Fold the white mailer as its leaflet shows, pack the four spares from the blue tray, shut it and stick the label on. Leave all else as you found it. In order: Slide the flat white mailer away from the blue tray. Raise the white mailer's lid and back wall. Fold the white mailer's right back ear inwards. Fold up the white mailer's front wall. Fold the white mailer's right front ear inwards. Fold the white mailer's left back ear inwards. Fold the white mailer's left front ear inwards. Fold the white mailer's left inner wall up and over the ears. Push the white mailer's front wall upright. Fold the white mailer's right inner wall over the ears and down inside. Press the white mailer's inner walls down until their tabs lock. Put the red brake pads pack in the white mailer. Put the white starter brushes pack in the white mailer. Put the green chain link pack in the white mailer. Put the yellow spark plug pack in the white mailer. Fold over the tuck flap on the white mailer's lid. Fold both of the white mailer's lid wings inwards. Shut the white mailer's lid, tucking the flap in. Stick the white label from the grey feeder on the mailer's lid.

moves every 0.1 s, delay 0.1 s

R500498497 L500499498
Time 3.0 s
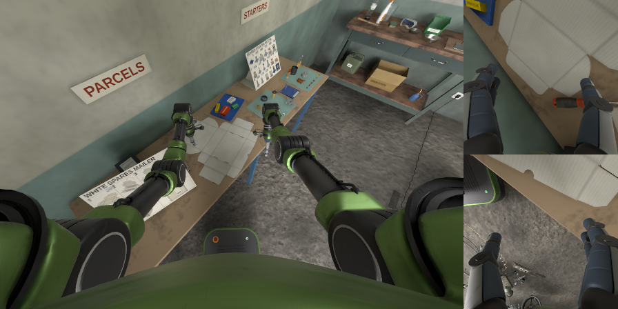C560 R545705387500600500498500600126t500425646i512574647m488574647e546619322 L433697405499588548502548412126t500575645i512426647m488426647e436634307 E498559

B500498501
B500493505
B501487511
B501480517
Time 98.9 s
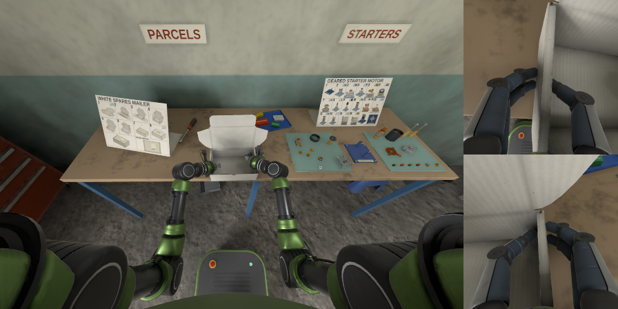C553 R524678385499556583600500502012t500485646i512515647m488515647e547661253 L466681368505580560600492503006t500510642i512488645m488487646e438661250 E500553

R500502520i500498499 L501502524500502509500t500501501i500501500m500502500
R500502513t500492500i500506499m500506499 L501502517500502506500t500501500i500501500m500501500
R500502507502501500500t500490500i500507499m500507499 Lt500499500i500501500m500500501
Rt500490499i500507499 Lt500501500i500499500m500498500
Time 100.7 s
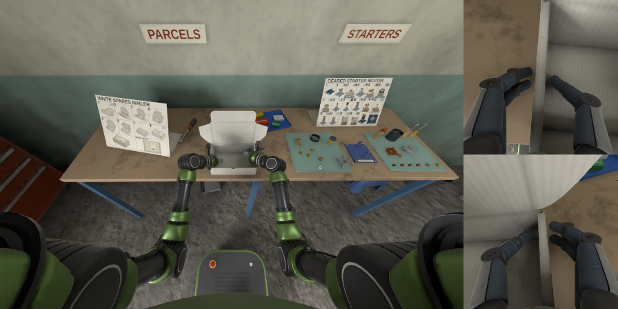C553 R524678392500556583600500500027t500477646i512522647m488521646e547660260 L466682377499580560600502500027t500523645i512479646m488478646e439660260 E500553

R500506497502500500500t500501500 L500499495505500499500
R500509495 L500499491510500498500
R500511495t500501500 L499497490516500499500
R500512495t500501500 L499493496519500499500
R500512496 L500488513520500500500
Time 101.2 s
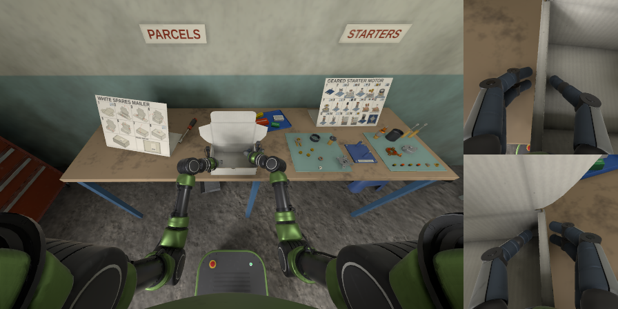C553 R525678391500556583600500500027t500478646i512522647m488521646e547660260 L466682375500574567600500500027t500523645i512479646m488478646e439661254 E500553

R500510496 L500484530519499500500
R500505497 L501486542515499500500
R500500497505499500500 L502491543511500500500
R499499497 L502499532
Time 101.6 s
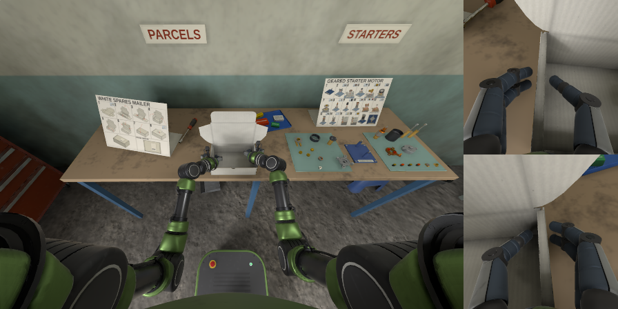C553 R525679391501558581600500499026t500478646i512522647m488521646e547660261 L466677382500559581600500500027t500523645i512479646m488478646e439661253 E500553

L502507517
L501512505
L501514500
L500515500
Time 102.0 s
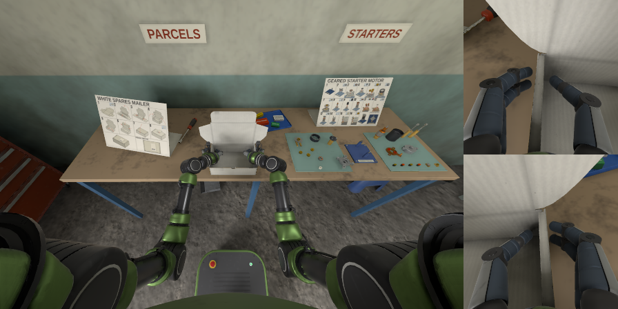C553 R524678391500556583600500500026t500478646i512522647m488521646e547660259 L466677390500555584600500500027t500523645i512479646m488478646e439660259 E500553

R500502499 L500514501
hold
R500501498 L500510500
R501495492500500499500 L499501495503500501500
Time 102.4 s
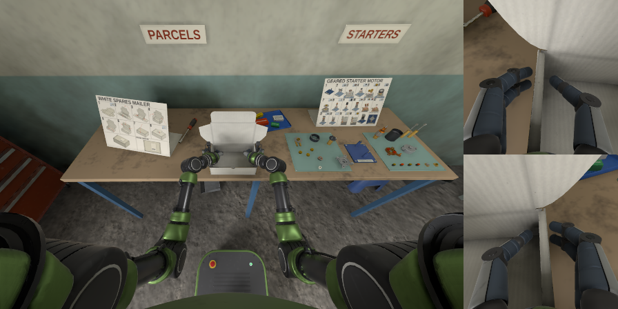C553 R524678391500555583600500500026t500478646i512522647m488521646e547660260 L466679391500558582600500500027t500523645i512479646m488478646e439660261 E500553

R502487484499500499500 L498490489502499501500
R502473475497501499500 L498473479501499501500
R502460468495501499500 L499457468499499501500
R502452463494502499500 L500448461497498501500
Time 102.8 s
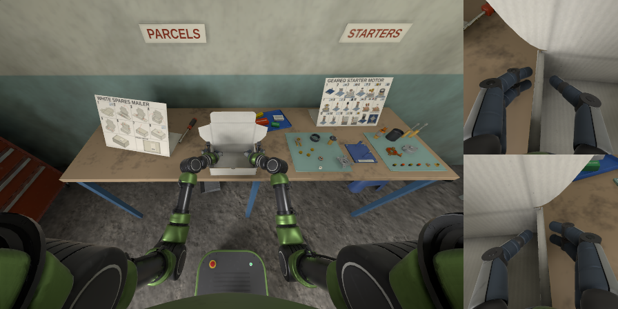C553 R525674386501557582600499500026t500478646i512522647m488521646e547660255 L466676387499559581600501501027t500523645i512479646m488478646e439660257 E500553

R501454463494502499500 L500450460495498501500
R501467474495502499500 L500464471496498501500
R501483486
hold
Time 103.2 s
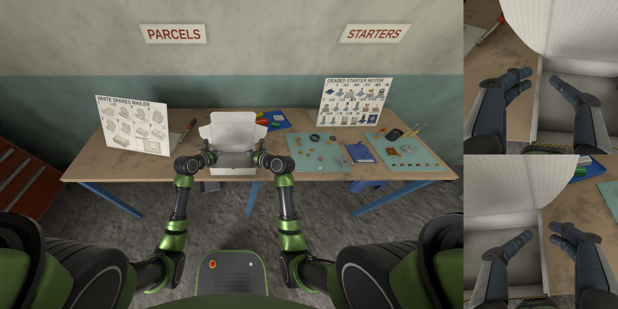C553 R525660376503562579600498498026t500478646i512522647m488521646e547661253 L466661376497562579600502502027t500523645i512479646m488478646e439661254 E500553

hold
hold
hold
hold
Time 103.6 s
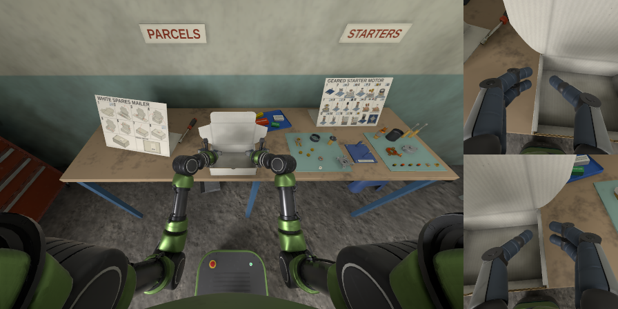C553 R525659374503563578600498497026t500478646i512522647m488521646e547661253 L466659374496563578600502503027t500523645i512479646m488478646e439661253 E500553

L500499499
R500499498
hold
hold
hold
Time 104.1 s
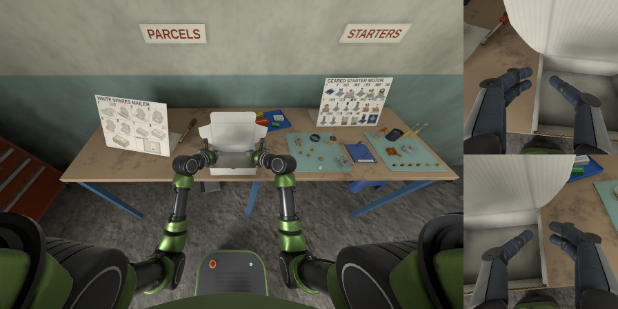C553 R525659374503563578600498497026t500478646i512522647m488521646e547661253 L466659375496562578600502503027t500523645i512479646m488478646e439661253 E500553

hold
R509498497 L490499492
R519496495 L479498483
R532493491 L465496472
R542490489 L455495463
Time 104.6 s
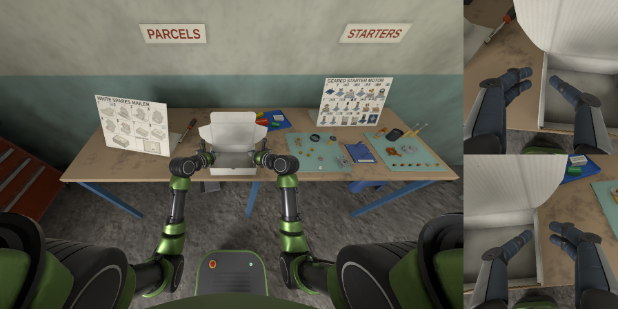C553 R529658373503563578600498497026t500478646i512522647m488521646e547661252 L462659372496562578600502503027t500523645i512479646m488478646e438661251 E500553

R548489487 L448494458500500500500
R550489488 L445494456
R543491489 L445494456
R533493492 L445494456
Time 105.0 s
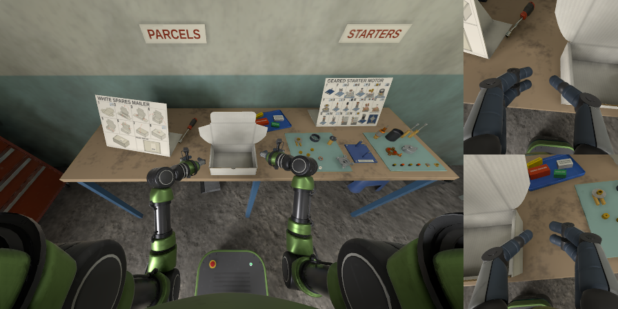C553 R546655369503563578600498498026t500478646i512522647m488521646e549661251 L443657357497562578600502502027t500523645i512479646m488478646e439661237 E500553

R520495495 L445494456
L444494455
L444495455
L445495456
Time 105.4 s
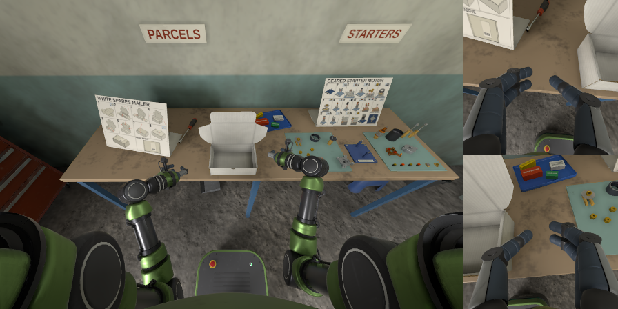C553 R551654368503563578600498497026t500478646i512522647m488521646e550661251 L427655345497562578600502502027t500523645i512479646m488478646e443660232 E500553

R500500499 L454496463
L464496471
L478497482
hold
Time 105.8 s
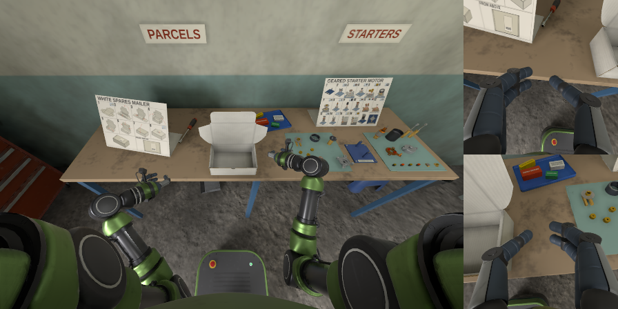C553 R551654368503563578600498497026t500478646i512522647m488521646e550661251 L413654334497562578600502503027t500523645i512479646m488478646e448660233 E500553

hold
hold
hold
hold
B506497500
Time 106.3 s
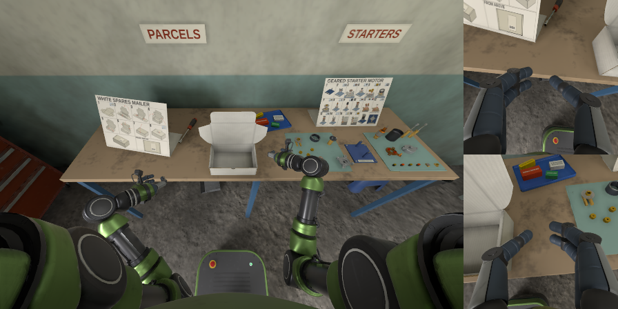C553 R551654368503563578600498497026t500478646i512522647m488521646e550661251 L411654332496563578600502503027t500523645i512479646m488478646e448660234 E500553

L500500499 B517492500
B530486501
B540480501
B548476501
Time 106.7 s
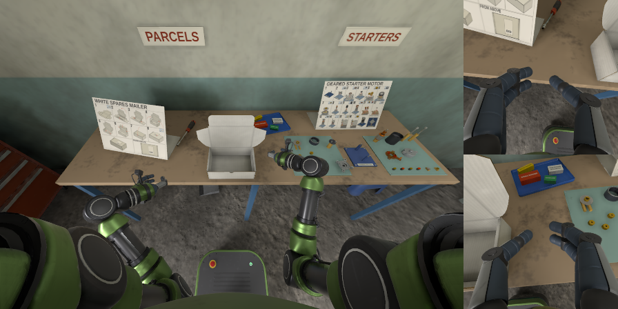C553 R551653369504562578600498497026t500478646i512522647m488521646e550661251 L412654333497562578600502503027t500523645i512479646m488478646e448660234 E500553

B553473501
B555472501
B554473501
B551475501
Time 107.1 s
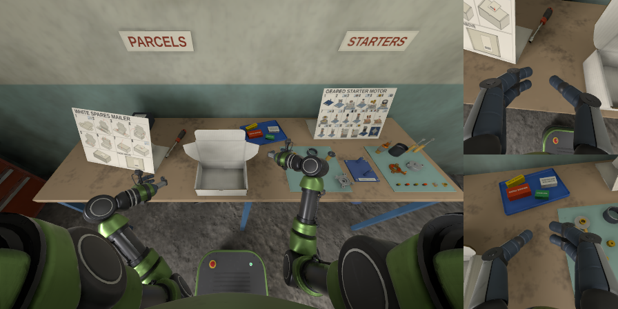C553 R551654368503563578600498497026t500478646i512522647m488521646e548661248 L411654332496563578600502503027t500523645i512479646m488478646e446660230 E500553

B545478501
B537482500
B527487500
B515492500
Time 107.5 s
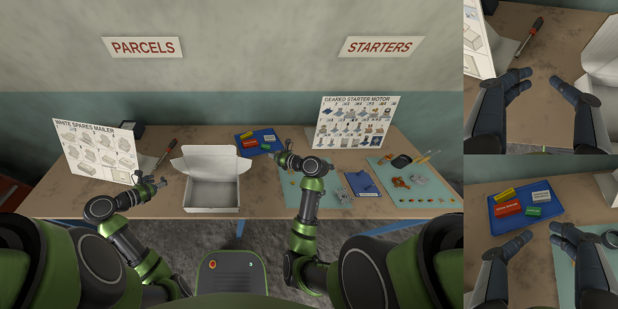C553 R550654367503563578600498497026t500478646i512522647m488521646e548661248 L411654331496563578600503503027t500523645i512479646m488478646e446660231 E500553

hold
hold
hold
hold
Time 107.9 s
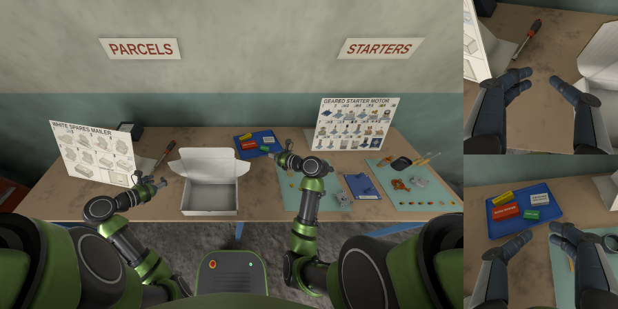C553 R551653368503563578600498497026t500478646i512522647m488521646e550661251 L411654332496562578600502503027t500523645i512479646m488478646e448660234 E500553

hold
hold
hold
hold
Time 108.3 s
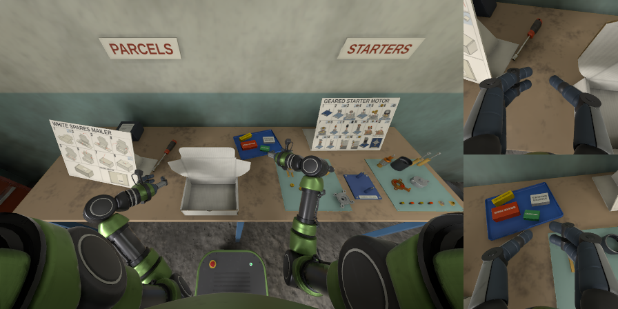C553 R551654368503563578600498497026t500478646i512522647m488521646e550661251 L411654332496563578600502503027t500523645i512479646m488478646e448660233 E500553

hold
hold
hold
R497500503498499500500t500496500i500503500m500503500
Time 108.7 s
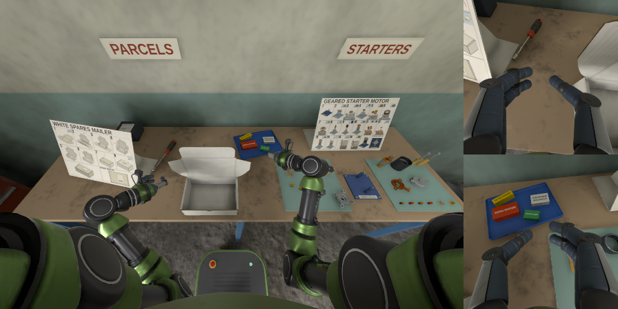C553 R551654368503563578600498497026t500478646i512522647m488521646e550661251 L411654332496563578600502503027t500523645i512479646m488478646e448660234 E500553

R493501507497498500500t500488500i500511500m500511500
R489502512494497499500t500480500i500519500m500519500
R486503516492497499500t500476500i500524500m500524500
R484503519491496499500t500474500i500527500m500527500
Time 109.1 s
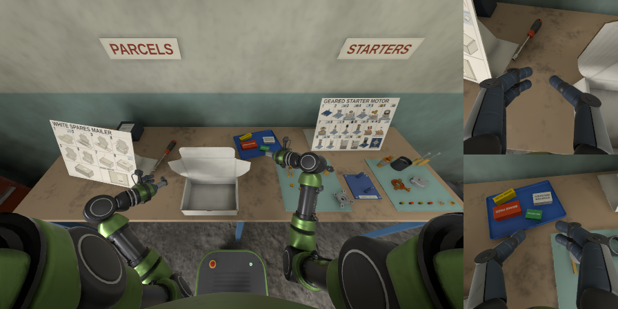C553 R548654371502566575600497499054t500463646i512535647m488535647e550660255 L411654332496563578600502503027t500523645i512479646m488478646e448660234 E500553

R483504520491496499500t500477500i500524500m500523500
R483504520491496499500t500485499i500515499m500515499
R483504520491496500500
R483504520490496500500
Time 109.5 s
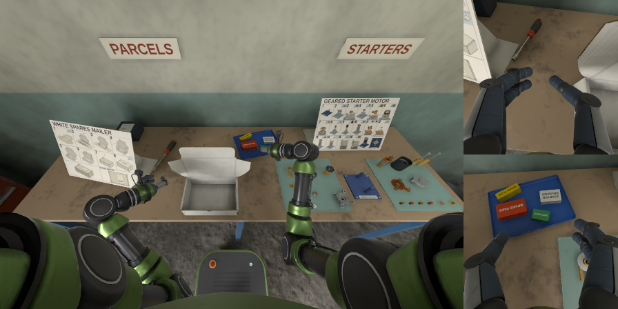C553 R542656378499574567600496505107t500437646i512562647m488561646e551658268 L411654332496563578600502503027t500523645i512479646m488478646e448660234 E500553

R483504520490496500500m500502500
R483504520490495499500
R483504520491495499500
R483504520491495499500
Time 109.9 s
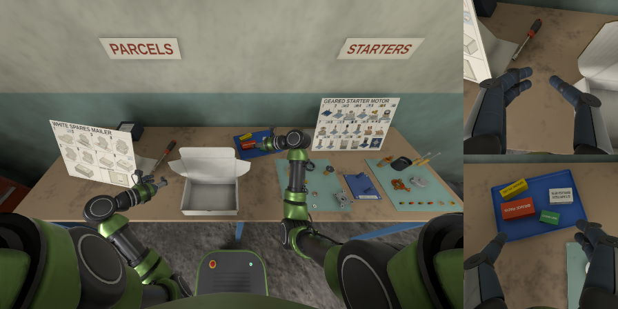C553 R537658384497581559599497509109t500436645i512562647m488563646e551655276 L411654332496563578600502503027t500523645i512479646m488478646e448660234 E500553

R483504520491496499500
R483505520491496499500
R483505520491496499500
R483505520490496500500
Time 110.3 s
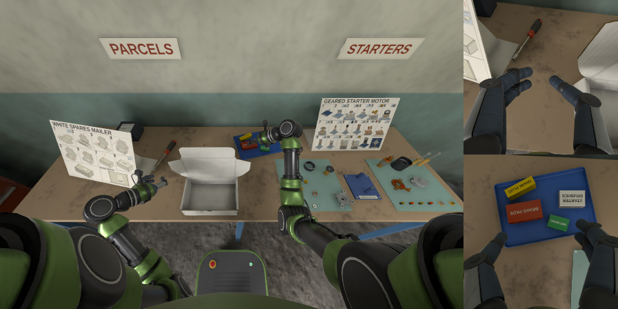C553 R532660391495586550599497515109t500436645i512562646m488563646e550650287 L411654332496563578600502503027t500523645i512479646m488478646e448660233 E500553

R483505520490496500500
R483505521491496500500
R483505520491495499500
R484505520491495499500
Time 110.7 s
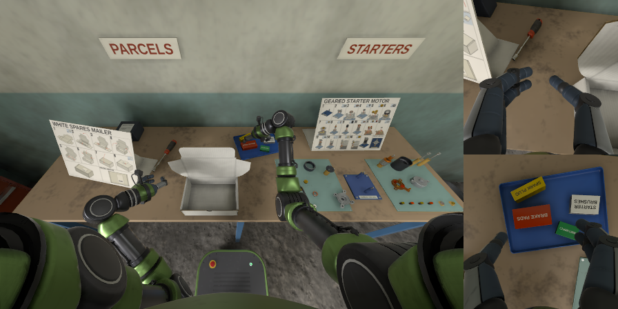C553 R526662398493591540598499519109t500436645i512562646m488563646e548644297 L411654332496563578600502503027t500523645i512479646m488478646e448660233 E500553

R484505520491496499500
R486505517492497499500
R489503513494497500500
hold
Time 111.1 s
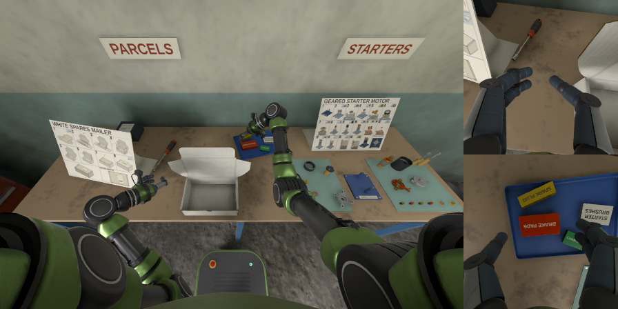C553 R521664404493595530597499524109t500436645i512562646m488563646e546636307 L411654332496563578600502503027t500523645i512479646m488478646e448660233 E500553

R497500502
R499500500500500500500
R500500499
hold
hold
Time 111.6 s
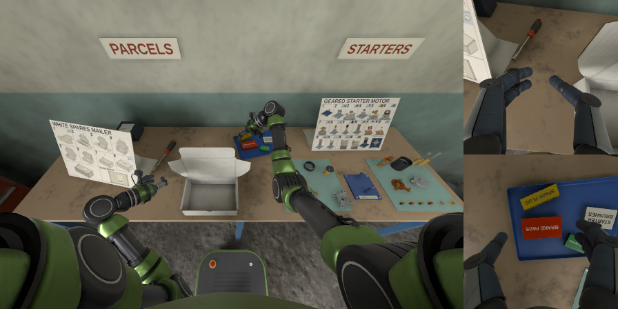C553 R520665405493596528597500525109t500436645i512562646m488563646e545633310 L411654332496563578600502503027t500523645i512479646m488478646e448660233 E500553

hold
hold
R501499499
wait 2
R501505500
R501512500
R501522499500501500500
R501528499
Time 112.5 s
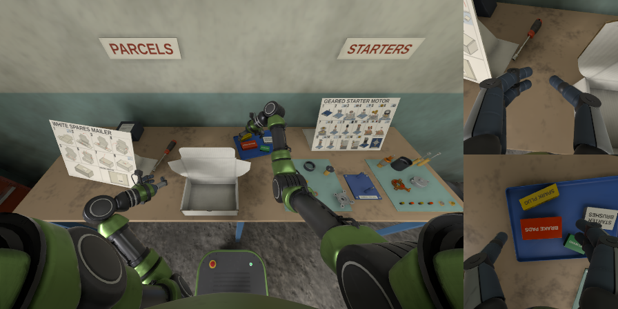C553 R520666406493596528597500525109t500436645i512562646m488563646e545633310 L411654332496563578600502503027t500523645i512479646m488478646e448660233 E500553

R501532499
R501532499500501500500
R501526499
R500519499
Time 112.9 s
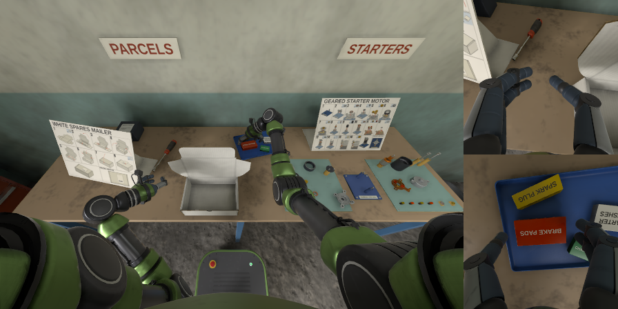C553 R520676406493596528597500524109t500436645i512562646m488563646e545635309 L411654332496563578600502503027t500523645i512479646m488478646e448660233 E500553

R500511499
hold
hold
Rt500504500i500496500m500495500
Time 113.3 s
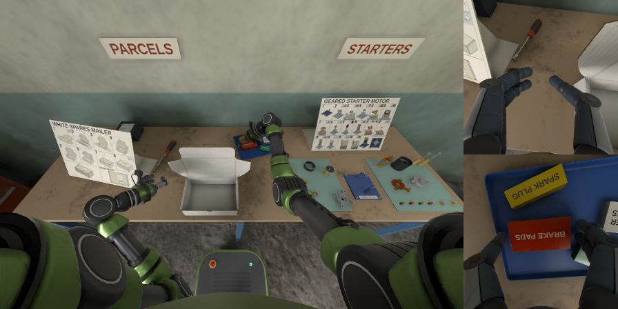C553 R521681406493596528597500524109t500436645i512562646m488563646e545635308 L411654332496563578600502503027t500523645i512479646m488478646e448660233 E500553

Rt500505500i500495500m500494500
Rt500505500i500495500m500494500
Rt500505500i500495500m500494500
Rt500505500i500494500m500494500
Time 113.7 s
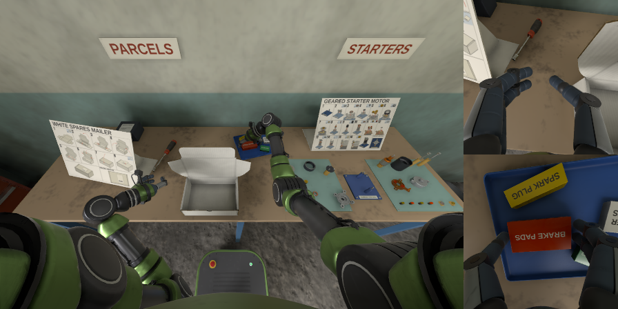C553 R521681406493596528597500524100t500441645i512558646m488558646e545635308 L411654332496563578600502503027t500523645i512479646m488478646e448660233 E500553

Rt500505500i500494500m500494500
Rt500501500i500494500m500494500
Rt500503501i500498501m500497501
Rt500508501i500495501m500495501
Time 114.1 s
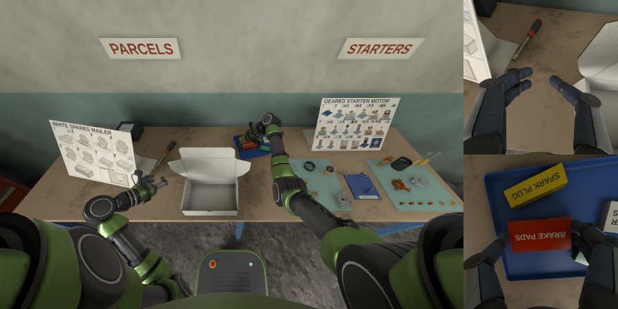C553 R521681406493596528597500524092t500443645i512553646m488552646e545635308 L411654332496563578600502503027t500523645i512479646m488478646e448660233 E500553

Rt500514501i500493501m500492501
Rt500514500i500491500m500490500
hold
Ri500490500
Rt500511500
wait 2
R500496499
R500491499
R500480499
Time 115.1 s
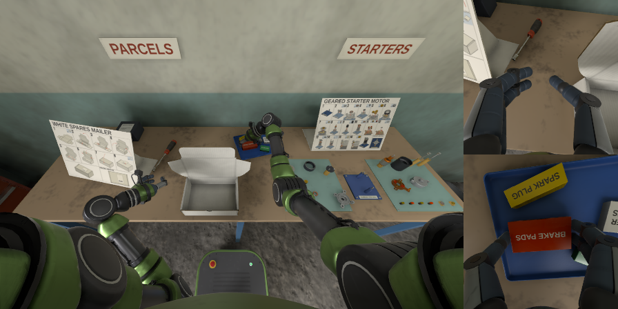C553 R520681406493596528597500524089t500446645i512552647m488552646e545635308 L411654332496563578600502503027t500523645i512479646m488478646e448660233 E500553

R500469499
R500461499
R501460499
R501470499
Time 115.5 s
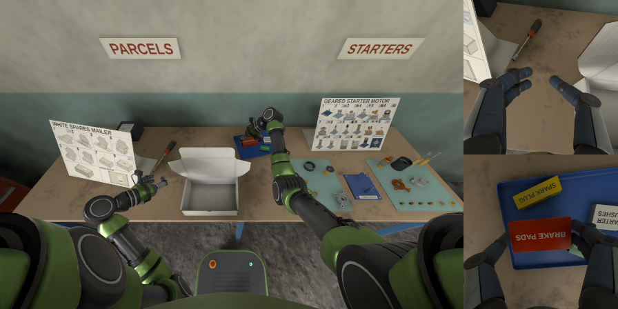C553 R520672406493596528597500524089t500446645i512552647m488552646e545635309 L411654332496563578600502503027t500523645i512479646m488478646e448660233 E500553

R501482499
hold
hold
hold
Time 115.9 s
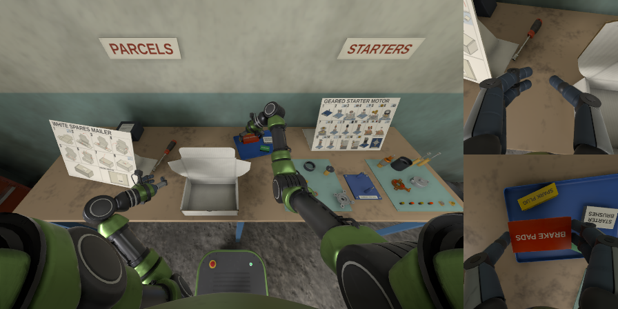C553 R521666406493596528597500524089t500446645i512552647m488552646e545633310 L411654332496563578600502503027t500523645i512479646m488478646e448660233 E500553

hold
R504499487501500500500
R508500473502501500500
R514501454504502500500
R518500441505503500500
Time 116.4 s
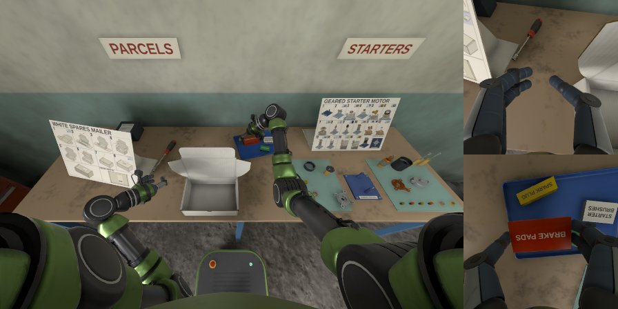C553 R522666401493595529597500523089t500446645i512552647m488552646e546636307 L411654332496563578600502503027t500523645i512479646m488478646e448660233 E500553

R521500432506504500500
R522501429506504500500
R523501428505504500500
R523501429504503500500
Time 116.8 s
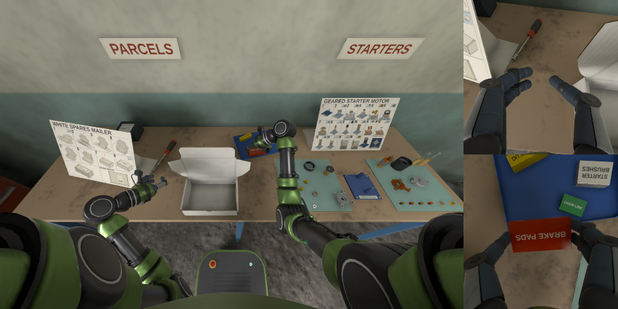C553 R529667380494593536598498519089t500446645i512552647m488552646e548650288 L411654332496563578600502503027t500523645i512479646m488478646e448660233 E500553

R522501429502503500500
R521501429499503500500
R515498428497504501500
R507494429496504501500
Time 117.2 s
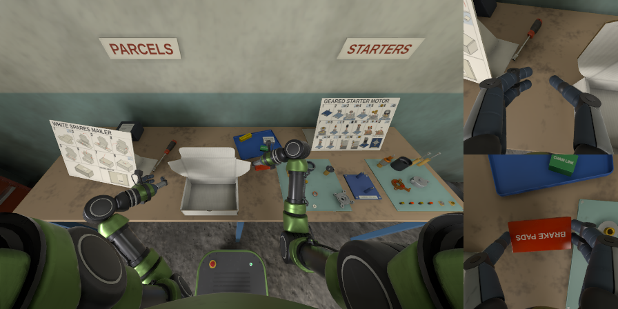C553 R535667358496592539599498515089t500446645i512552647m488552646e550658267 L411654332496563578600502503027t500523645i512479646m488478646e448660234 E500553

R492488432496504500500
R477482438496503500500
R462479446497503500500
R451478453497503500500
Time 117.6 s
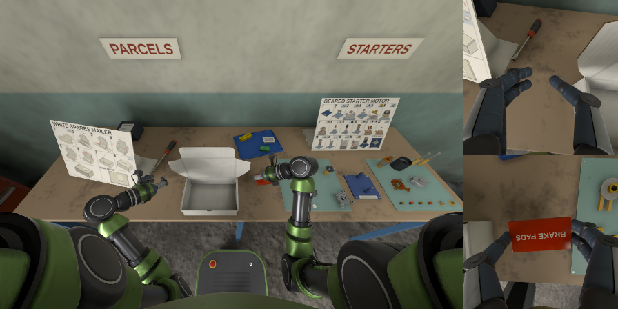C553 R532663336497593535599499511089t500446645i512552647m488552646e548661250 L411654332496563578600502503027t500523645i512479646m488478646e448660234 E500553

R442480462497504500500
R437483469498504501500
R432488476499504501500
R430493482499503501500
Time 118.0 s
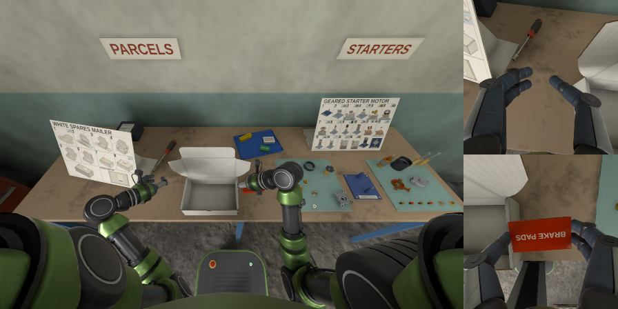C553 R514657324499594533600499507089t500446645i512552647m488552646e548661244 L411654332496563578600502503027t500523645i512479646m488478646e448660234 E500553

R428496486499503501500
R427498489499503501500
R426499489499503501500
R427501490499503501500
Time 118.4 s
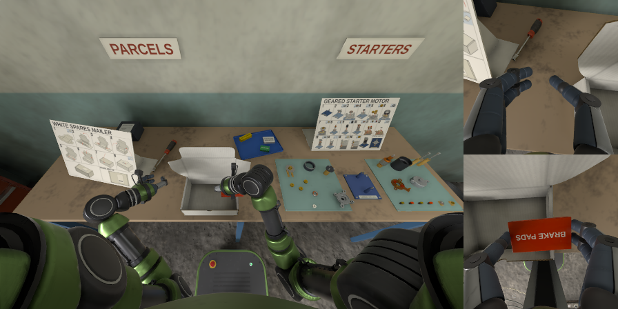C553 R491656320500595532600499503089t500446645i512552647m488552646e545661249 L411654332496563578600502503027t500523645i512479646m488478646e448660234 E500553

R430510490499503501500
R436521491499502501500
R451539493499501501500
R468552495499500501500
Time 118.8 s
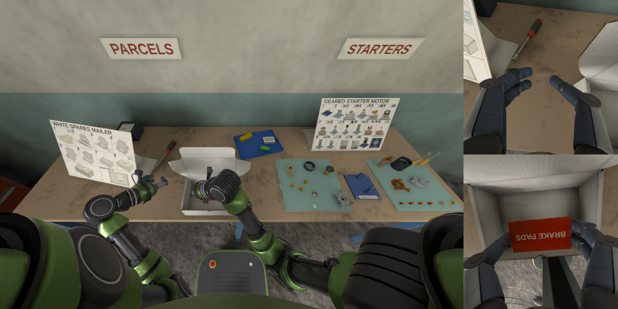C553 R469660317501595530600499500089t500446645i512552647m488552646e537660254 L411654332496563578600502503027t500523645i512479646m488478646e448660234 E500553

R484553497499500501500
R495545498
R500532500
R501522499
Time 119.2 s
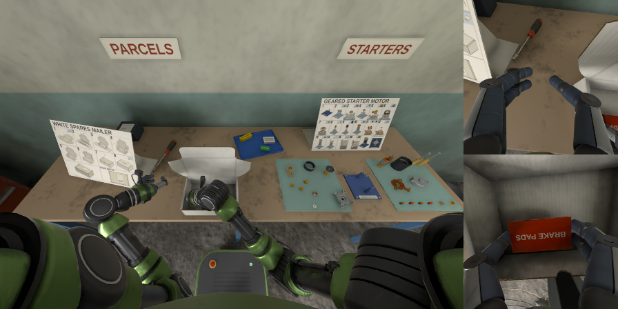C553 R462676317501596529600500499089t500446645i512552647m488552646e539660251 L411654332496563578600502503027t500523645i512479646m488478646e448660234 E500553

R501513500
R501509499t500509501i500493501m500493501
R501505499t500503500i500498500m500498500
Rt500499500i500501500m500501500
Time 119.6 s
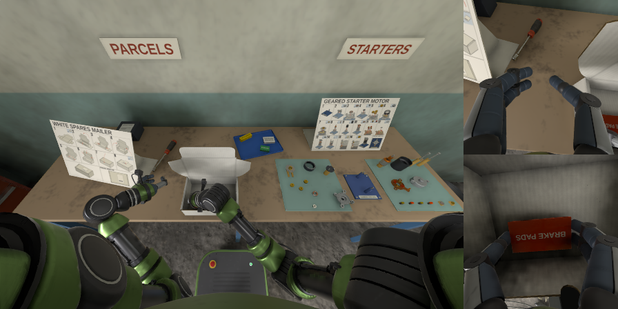C553 R463681317500596529600500499090t500446645i512553647m488553646e541661249 L411654332496563578600502503027t500523645i512479646m488478646e448660234 E500553

Rt500498500i500502500m500502500
Rt500497500i500503500m500503500
Rt500496500i500504500m500504500
Rt500494500i500506500m500506500
hold
